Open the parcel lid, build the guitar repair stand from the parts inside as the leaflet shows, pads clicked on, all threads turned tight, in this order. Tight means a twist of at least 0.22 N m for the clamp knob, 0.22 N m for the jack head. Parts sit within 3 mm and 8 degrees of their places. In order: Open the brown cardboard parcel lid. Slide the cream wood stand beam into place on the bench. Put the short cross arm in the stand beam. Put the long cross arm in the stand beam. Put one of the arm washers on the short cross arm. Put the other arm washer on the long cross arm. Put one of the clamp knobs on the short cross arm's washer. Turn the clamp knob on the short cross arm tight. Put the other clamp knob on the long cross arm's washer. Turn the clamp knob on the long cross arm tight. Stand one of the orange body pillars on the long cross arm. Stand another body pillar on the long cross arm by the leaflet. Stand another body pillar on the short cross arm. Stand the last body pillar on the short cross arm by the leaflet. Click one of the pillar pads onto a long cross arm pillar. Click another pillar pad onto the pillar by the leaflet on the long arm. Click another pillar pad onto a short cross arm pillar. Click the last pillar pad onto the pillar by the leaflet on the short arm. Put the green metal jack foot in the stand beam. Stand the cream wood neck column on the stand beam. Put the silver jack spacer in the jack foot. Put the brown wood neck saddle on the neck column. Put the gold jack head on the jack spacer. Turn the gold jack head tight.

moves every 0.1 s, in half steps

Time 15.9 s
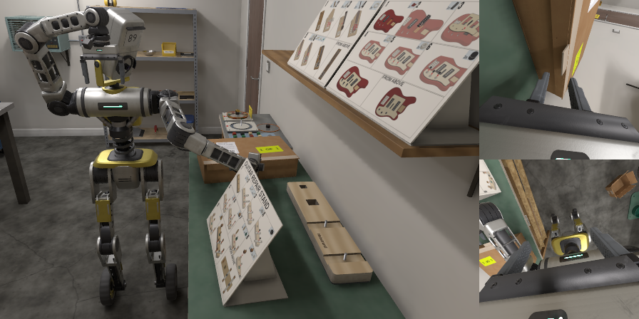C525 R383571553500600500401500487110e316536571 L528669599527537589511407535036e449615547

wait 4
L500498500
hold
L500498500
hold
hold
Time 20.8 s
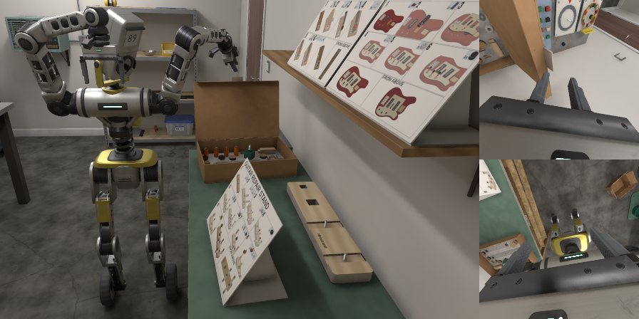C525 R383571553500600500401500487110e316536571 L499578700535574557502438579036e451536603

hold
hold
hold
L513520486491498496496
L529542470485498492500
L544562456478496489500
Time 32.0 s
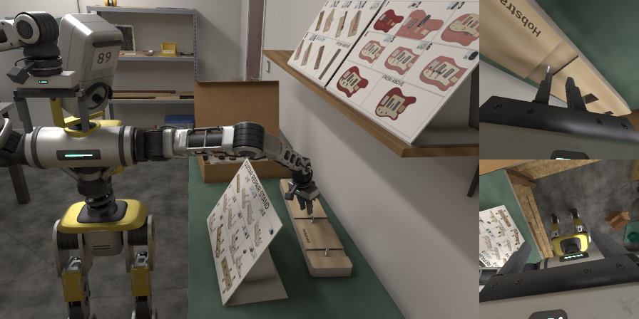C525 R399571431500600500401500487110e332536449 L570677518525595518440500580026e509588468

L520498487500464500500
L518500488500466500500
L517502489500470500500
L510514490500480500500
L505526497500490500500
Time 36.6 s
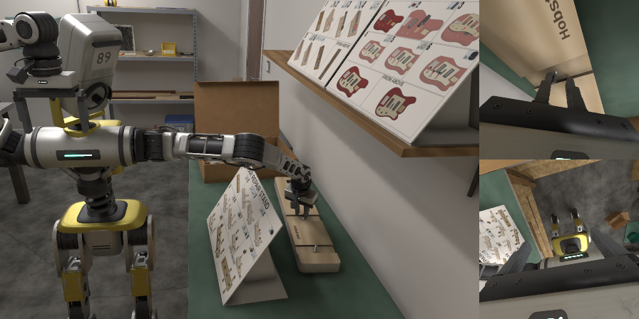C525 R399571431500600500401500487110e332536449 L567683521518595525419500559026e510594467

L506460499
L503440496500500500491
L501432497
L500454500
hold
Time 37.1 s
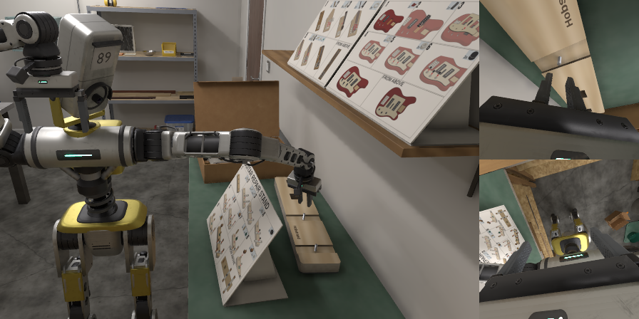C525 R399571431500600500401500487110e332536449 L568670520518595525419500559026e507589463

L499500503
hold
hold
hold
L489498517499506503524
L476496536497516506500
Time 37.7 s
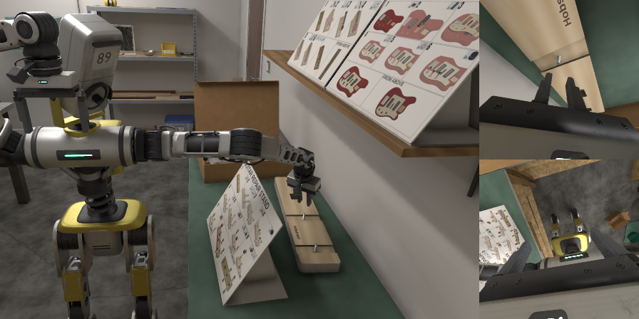C525 R399571431500600500401500487110e332536449 L567669522518595524420499560041e507588464

L463494554493524508500
L456492565492528511500
L452492571492530511500
L450492572492532511500
L449490573493532513500
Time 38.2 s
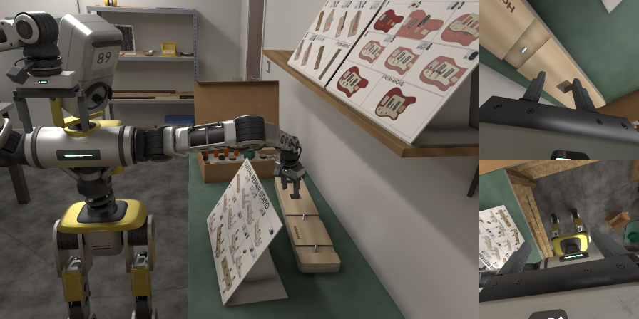C525 R399571431500600500401500487110e332536449 L554667539514598513439498579050e511583477

L451490572493532513500
L451490572493532513500
L450490572493532513500
L451490570492530511500
L454492566492528511500
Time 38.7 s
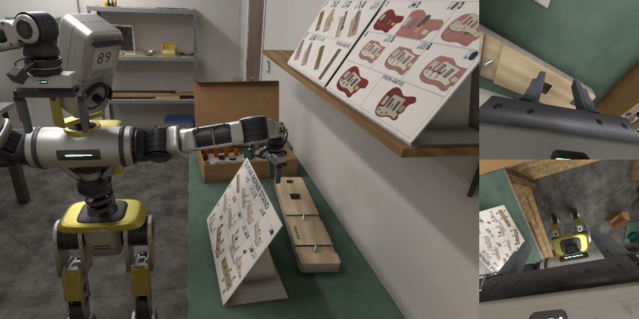C525 R399571431500600500401500487110e332536449 L541664558505600504464498593050e514588491

L462494555496524509500
L474496539497518506500
L486496521
hold
L500500500500500500500
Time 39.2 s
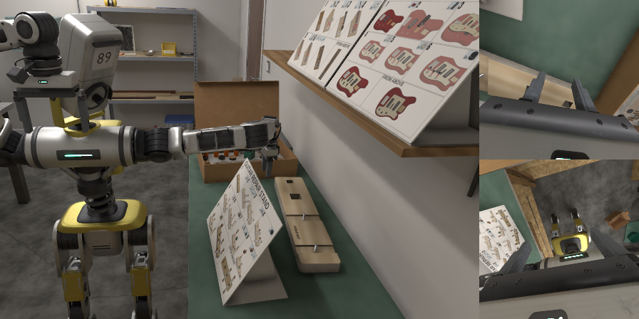C525 R399571431500600500401500487110e332536449 L534663567500600500477500597050e515595499

hold
B499500500
B493500500
B482500500
B468500500
B456500500
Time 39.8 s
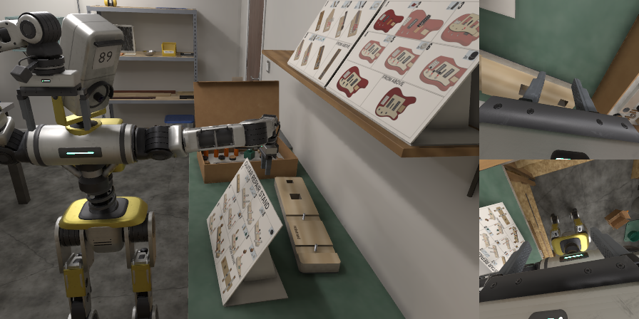C525 R398571437500600500401500487110e331536456 L533663573500600500477500597050e514595506

B447500500
B441500500
B438500500
B438500500
B441500500
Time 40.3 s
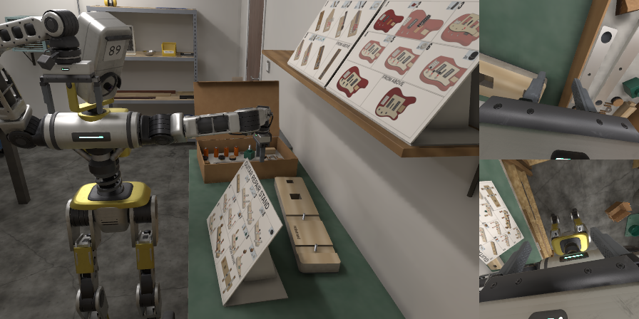C525 R394571470500600500401500487110e327536487 L529663605500600500477500597050e510595537

B447500500
B455500500
B466500500
B479500500
B492500500
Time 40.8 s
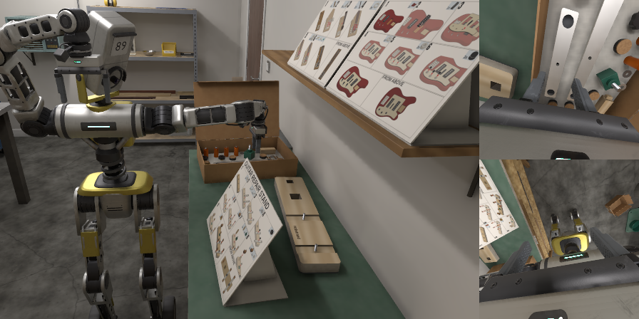C525 R391571492500600500401500487110e324536509 L526663628500600499477501597050e507595559

hold
hold
hold
hold
hold
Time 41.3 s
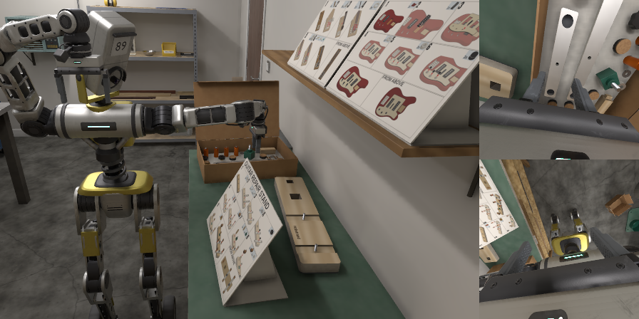C525 R391571492500600500401500487110e324536509 L526663627500600500477500597050e507595559

hold
L504512498
L505522497
L504526495
L504522495
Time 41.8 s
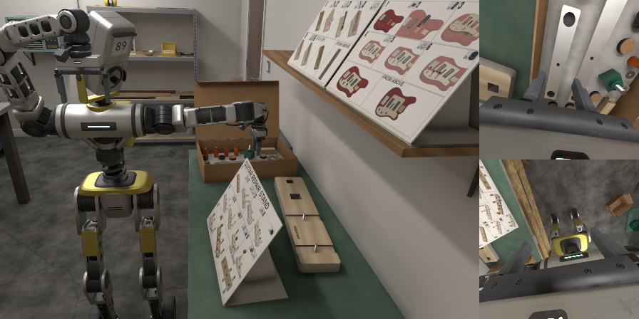C525 R391571492500600500401500487110e324536509 L527667627500600500477500597050e507595560

L504514498
hold
hold
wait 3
L500498500
hold
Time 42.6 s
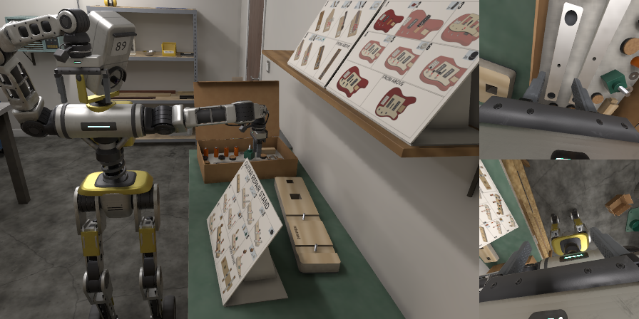C525 R391571492500600500401500487110e324536509 L527669627500600500477500597050e507595560

hold
hold
L499522498500502500500
L499544498
L499562498
L500568500
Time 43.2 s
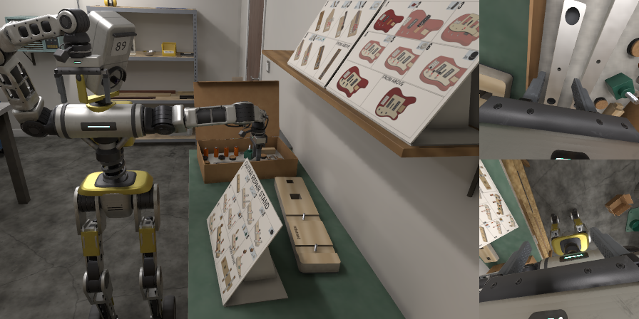C525 R391571492500600500401500487110e324536509 L527677626500600500478500598050e507597561

L500560500
L500544500
L500530500
L500522500
L500512500
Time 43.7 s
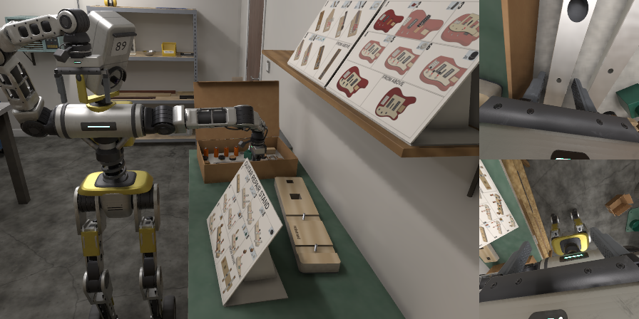C525 R391571492500600500401500487110e324536509 L527688626500600500478500598050e507602565

L500504500
hold
hold
L500500500500500500460
L500500500500500500460
L500500500500500500460
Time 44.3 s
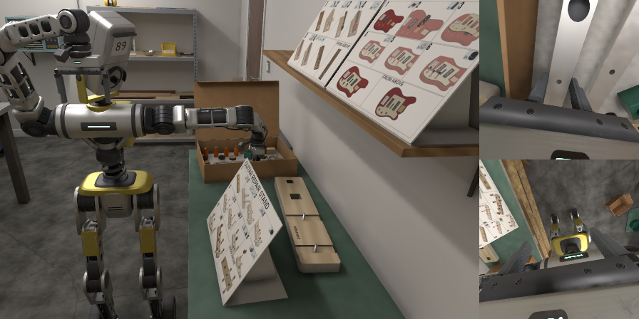C525 R391571492500600500401500487110e324536509 L527689626500600500478500598039e507602565

L500500500500500500490
L500500500500500500490
L500500500500500500490
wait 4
L500474500
L500444500
L500414500
L499398498
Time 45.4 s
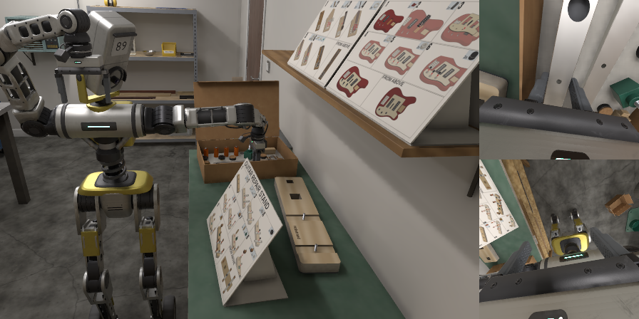C525 R391571492500600500401500487110e324536509 L527679626500600500478500598039e507598562

L502392499
L503396494501500502500
L511416467501502502500
L519442438500504500500
L525482416500506500500
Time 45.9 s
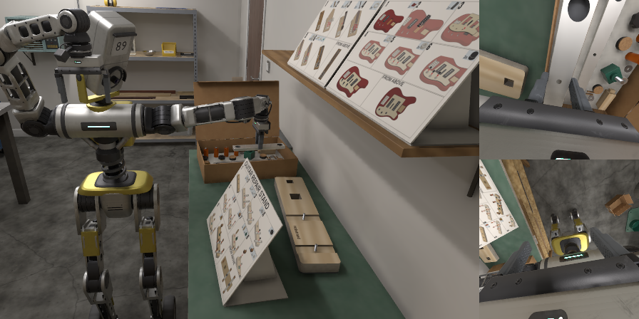C525 R391571492500600500401500487110e324536509 L530655619500600500480500598039e506589552

L529514407500506500500
L532530403500504500500
L532532403500504500500
L531530406500506500500
L529526411500506500500
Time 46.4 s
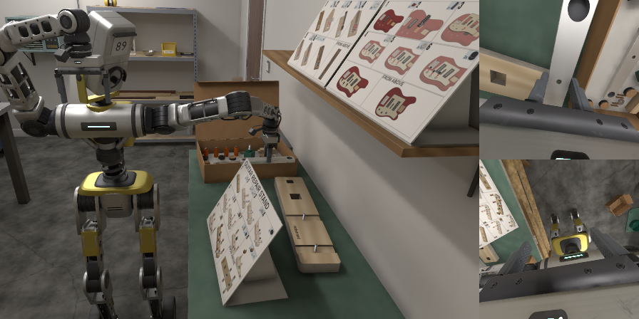C525 R391571492500600500401500487110e324536509 L538662594500600501484499599039e502581537

L523522429
L517516448499502498500
L507506471
hold
L500498500
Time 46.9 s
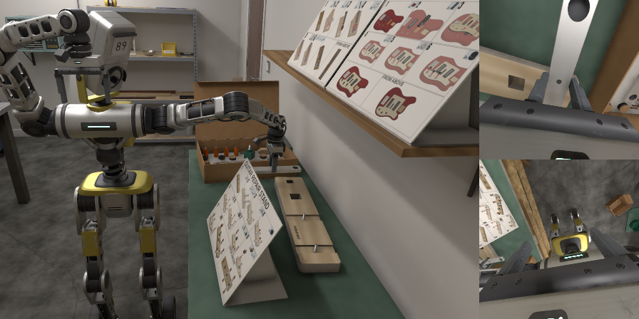C525 R391571492500600500401500487110e324536509 L542666582500600501486499599039e500581531

hold
L500498500 B502500500
B510500500
B525500500
B539500500
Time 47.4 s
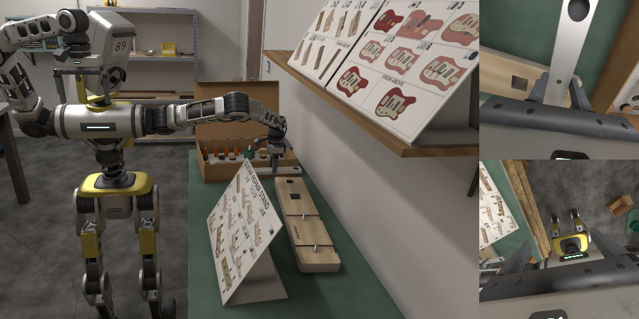C525 R392571488500600499401500487110e325536505 L543666578500600500486500599039e501581527

B545500500
B541500500
B528500500
B512500501
hold
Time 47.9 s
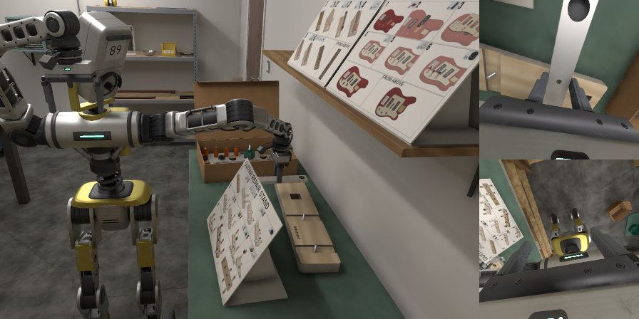C525 R394571468500600500401500487110e327536487 L545666559500600501486499599039e503581509

hold
hold
hold
hold
hold
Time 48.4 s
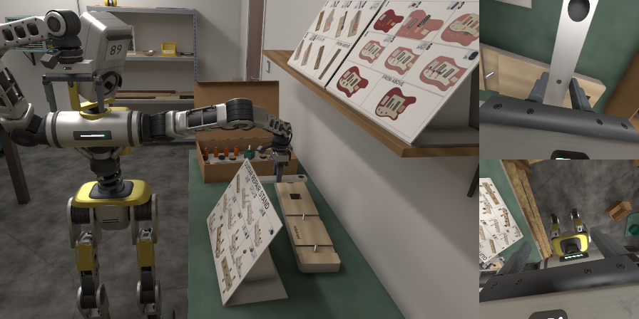C525 R394571470500600500401500487110e327536488 L545666560500600501486499599039e503581510

hold
hold
L511496478500502500500
L522496456
L535496434500504500500
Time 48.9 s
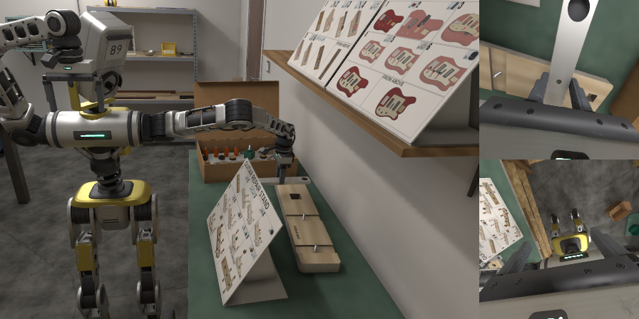C525 R394571470500600500401500487110e327536487 L549666554500600501487499599039e502581508

L541496421500506500500
L544494413500506500500
L546496412499504498500
L546496412499506498500
L545498414500506500500
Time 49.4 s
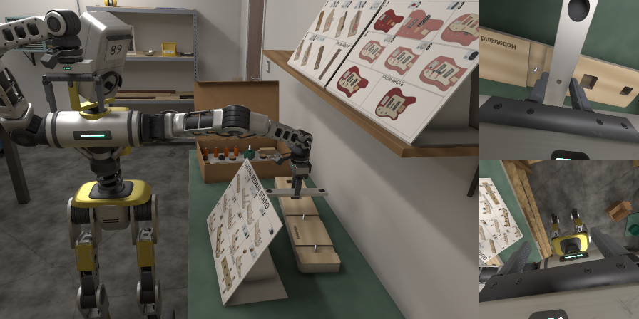C525 R394571470500600500401500487110e327536487 L561665531500600501493499600039e500584501

L541514421498504501500
L535532434497504499500
L520542462
L508540485
L502524499
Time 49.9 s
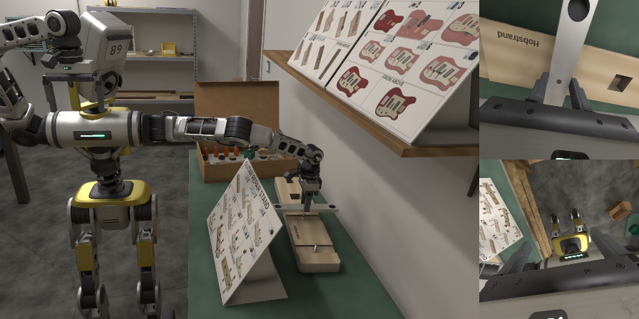C525 R394571470500600500401500487110e327536487 L568675519500600500495500600039e503593501

hold
hold
hold
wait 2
L499502498
L499508498
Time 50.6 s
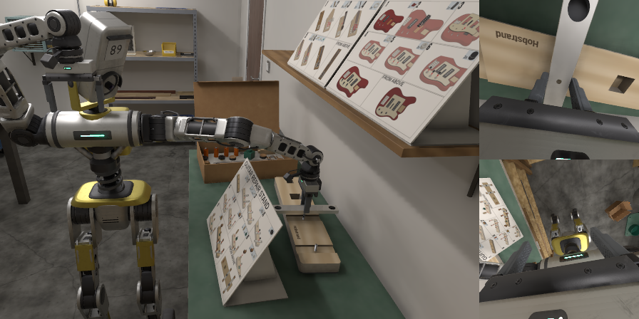C525 R394571470500600500401500487110e327536487 L568676519500600500495500600039e503594502

L499510498
L500508500
L500508500
L500508500
L500510500
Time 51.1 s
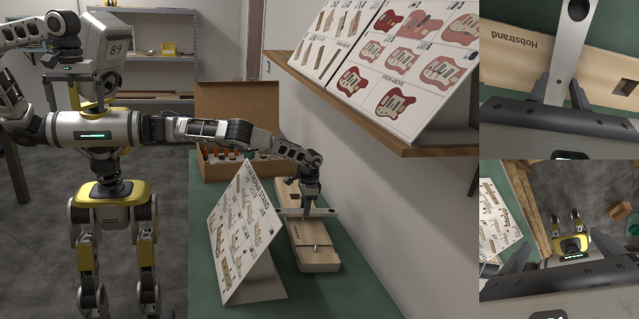C525 R394571470500600500401500487110e327536487 L568679519500600500495500600039e503595502

L498510501
L498510501
L500508500
L500508500
L500508500
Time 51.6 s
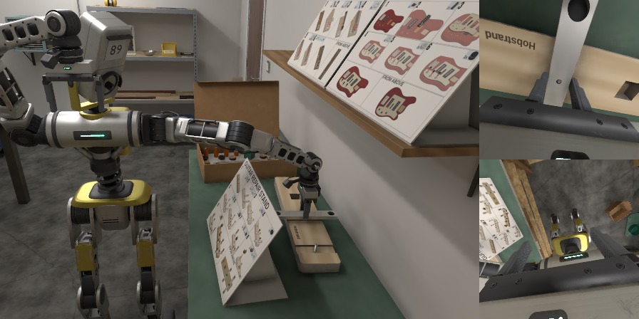C525 R394571470500600500401500487110e327536487 L568682519500600500495500600039e504597502

L500506500
L500504500
hold
L502498499500502500500
L502500499
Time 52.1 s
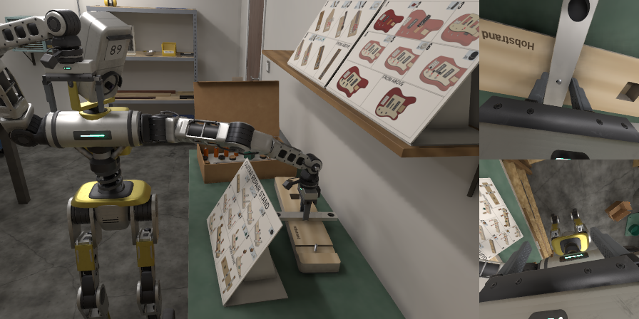C525 R394571470500600500401500487110e327536487 L568683519500600500496500600039e504598503

L498500501
hold
L498498501
L499498498
L499500498
L500504500
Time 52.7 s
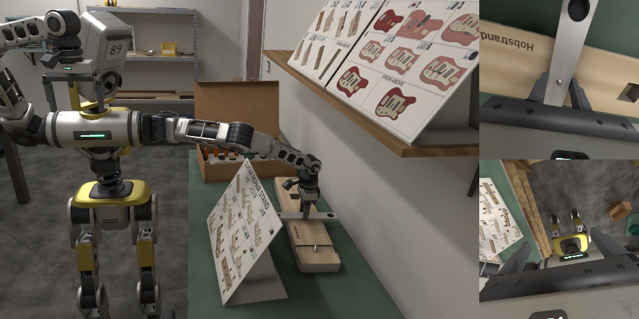C525 R394571470500600500401500487110e327536487 L568684519500600500496500600039e504598503

L500506500
L500506500
L500504500
hold
hold
L500500500500500500510
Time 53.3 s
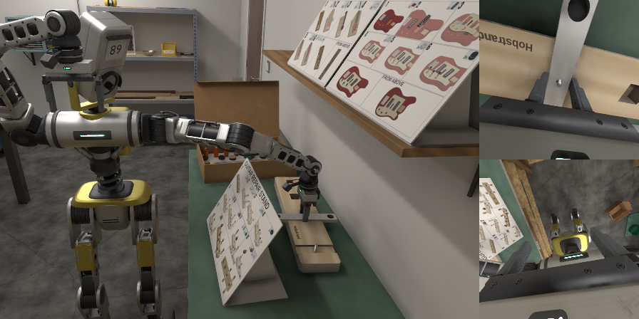C525 R394571470500600500401500487110e327536487 L568685519500600500496500600039e504599503

L500502500500500500509
hold
hold
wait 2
L497476504
L492454515
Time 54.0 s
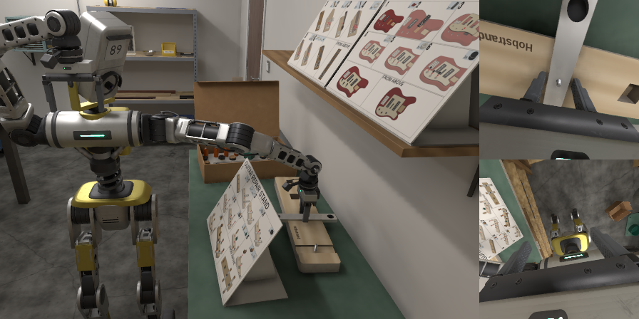C525 R394571470500600500401500487110e327536487 L568683519500600500496500600048e504598503

L477450542500498500500
L463460570
L456472587500498500500
L453482594501496502500
L451486595
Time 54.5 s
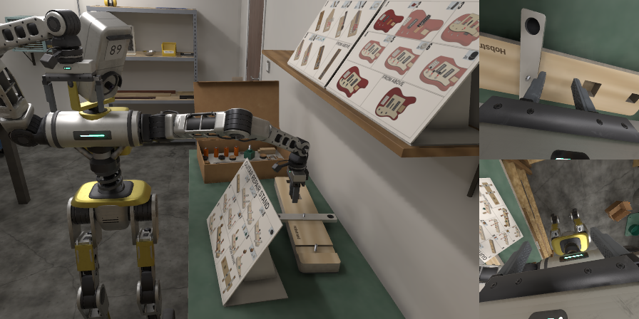C525 R394571470500600500401500487110e327536487 L558673537500600500493500600048e502587504

L451488595500498500500
L451486595500498500500
L451486595501496502500
L453486594
L451488595500498500500
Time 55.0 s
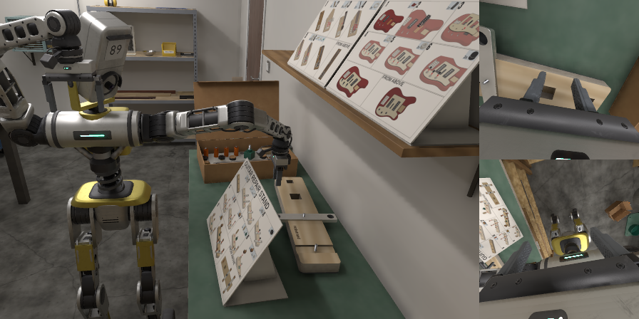C525 R394571470500600500401500487110e327536487 L544670563500600500491500600048e504583512

L451486595500496500500
L451486595
L453486594
L453486594500498500500
L455486593500496500500
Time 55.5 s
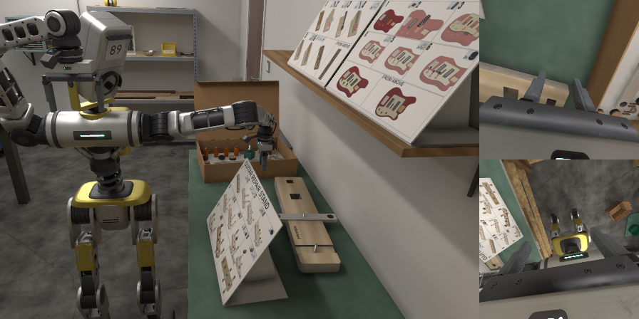C525 R394571470500600500401500487110e327536487 L530666588500600499489500599048e508586525

L456488587
L464490572502498499500
L473492551502498499500
L486496525
L496500509
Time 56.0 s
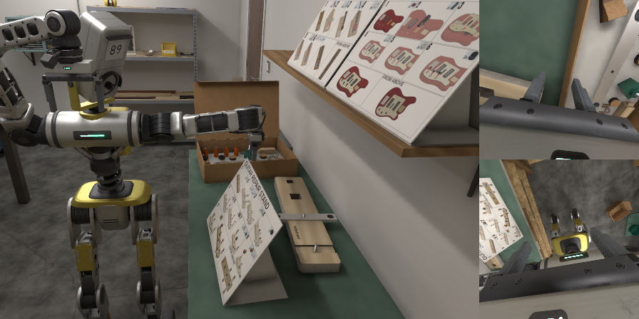C525 R394571470500600500401500487110e327536487 L521663605500600500487500599048e510594535

hold
hold
hold
hold
B496500500
B485500500
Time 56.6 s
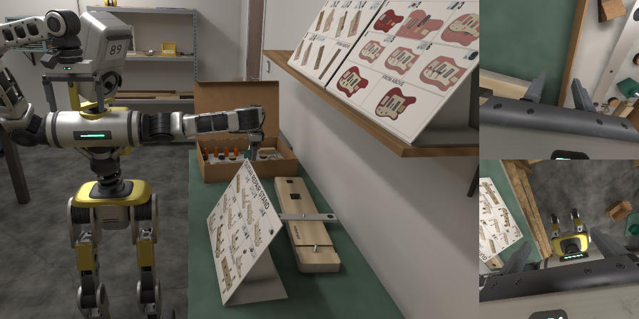C525 R394571470500600500401500487110e327536488 L521663606500600500487500599048e510594536

B470500499
B456500499
B447500499
B443500499
B446500498
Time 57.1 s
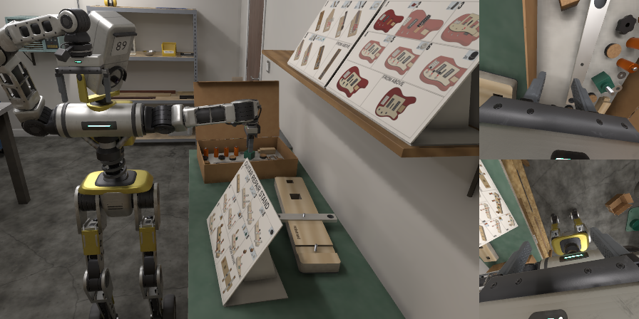C525 R390571497500600500401500487110e324536511 L518663631500600500487500599048e507594558

B453500498
B465500499
B480500500
L500498496
hold
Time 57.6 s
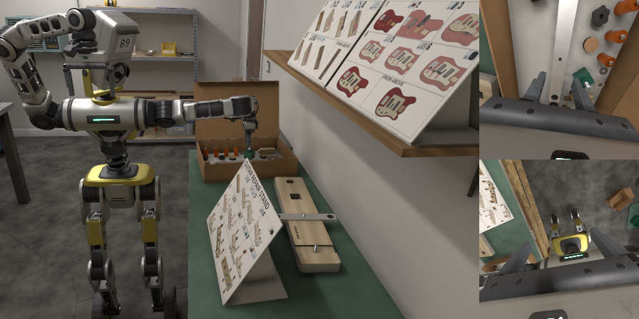C525 R388571510500600500401500487110e321536528 L516663644500600500487500599048e505594574

hold
hold
hold
hold
hold
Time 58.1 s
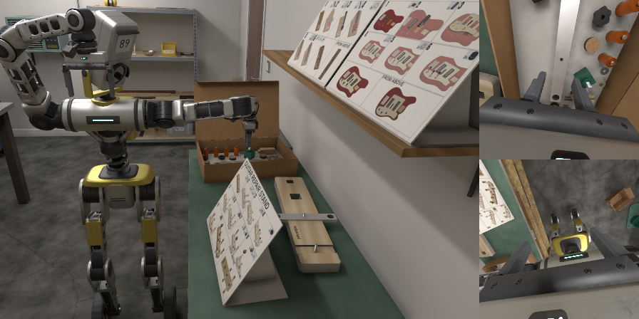C525 R388571509500600500401500487110e321536527 L517663643500600500487500599048e505594574

hold
hold
L494512501500494500500
L488524502500488500500
L484528504500486500500
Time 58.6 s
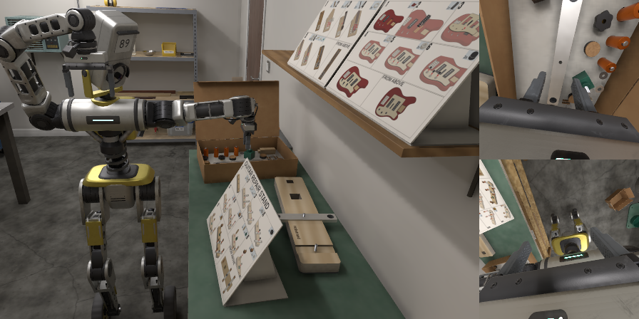C525 R388571509500600500401500487110e321536527 L515667644500600500482500598048e505594574

L487522505500488500500
L492512502
L498504501
hold
hold
L500522500
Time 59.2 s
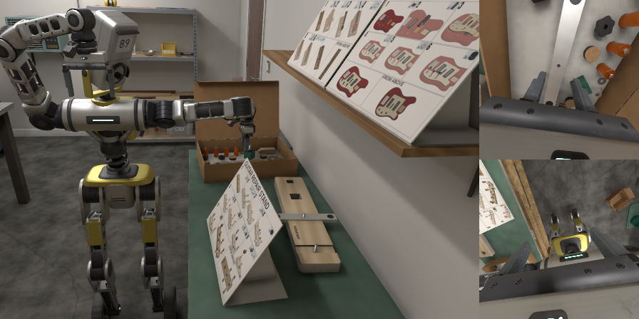C525 R388571509500600500401500487110e321536527 L513669644500600500478500598048e505595575

L500544500
L501562497
L501566497
L500558500
L500542500
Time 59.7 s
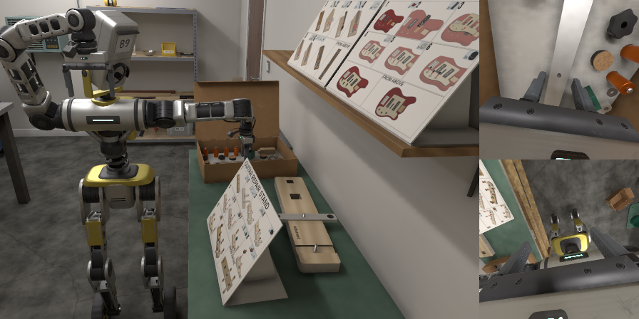C525 R388571509500600500401500487110e321536527 L513684644500600500478500598048e505599579

L502530499
L500524500
L500514500
hold
hold
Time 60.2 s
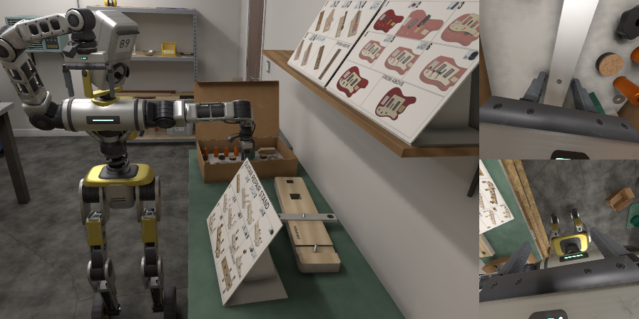C525 R388571509500600500401500487110e321536527 L514689644500600500478500598048e505601581

hold
L500500500500500500460
L500500500500500500460
L500500500500500500461
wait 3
L500474500
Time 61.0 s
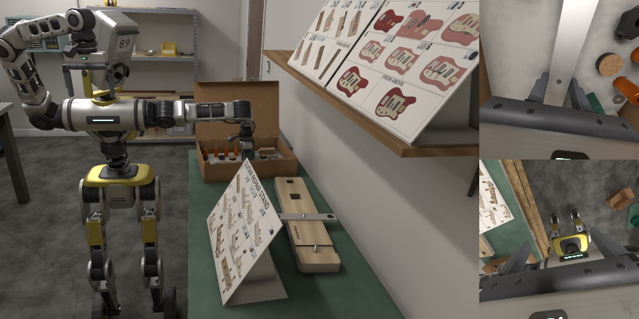C525 R388571509500600500401500487110e321536527 L513689644500600500478500597040e505601581

L500444500
L501414502500500500500
L500396500
L500388500
L504392495
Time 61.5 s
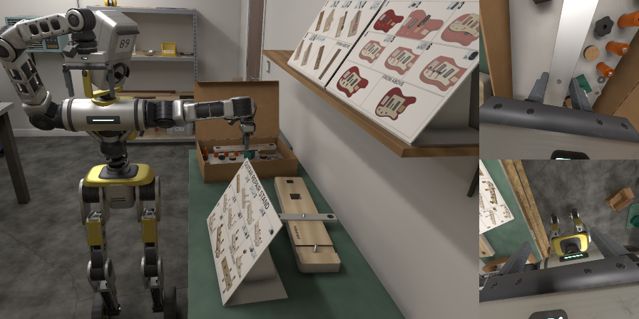C525 R388571509500600500401500487110e321536527 L514664644500600500478500597040e505595574

L515408473501502497500
L531426449502502495500
L545458428501502490500
L553486414500504488500
L556500407500504488500
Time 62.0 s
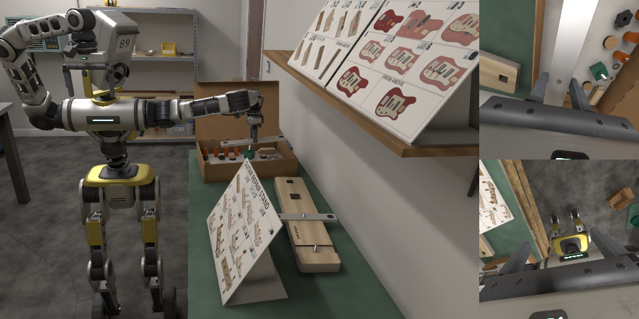C525 R388571509500600500401500487110e321536527 L525652627508600501480501598040e502585560

L556502407501504490500
L555504408500504488500
L555504408500504488500
L555502408502502487500
L556502407502504487500
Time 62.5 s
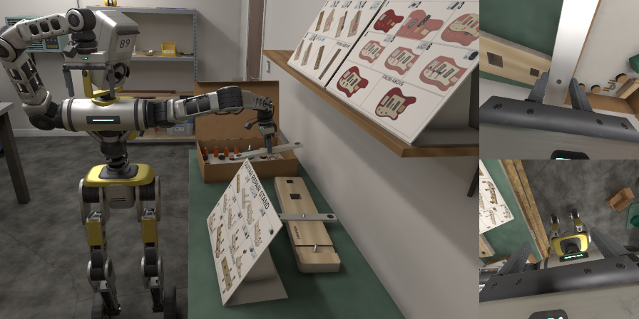C525 R388571509500600500401500487110e321536527 L541654602518598503483500599040e495579543

L555502408500504488500
L555502408500504488500
L554500411500504488500
L551500415501502490500
L541500430501502490500
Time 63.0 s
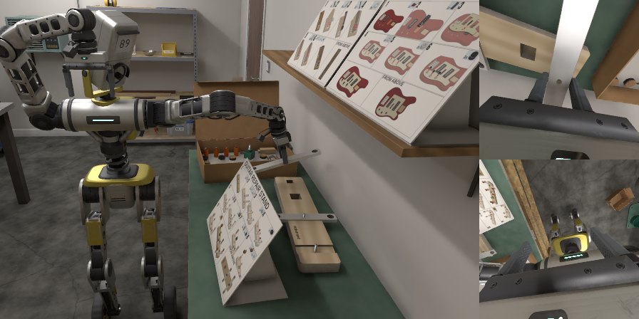C525 R388571509500600500401500487110e321536527 L556655578528596503486501599040e489580532

L529500450501502493500
L514498476500502496500
L503496494
hold
hold
B501500500
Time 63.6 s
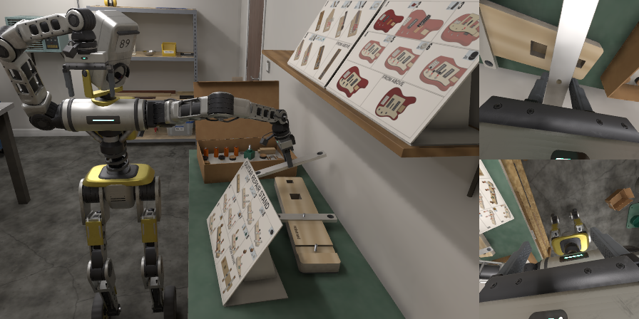C525 R388571509500600500401500487110e321536527 L559655573530595503487501599040e487581530

B505500500
B514500500
B524500500
B534500500
B542500500
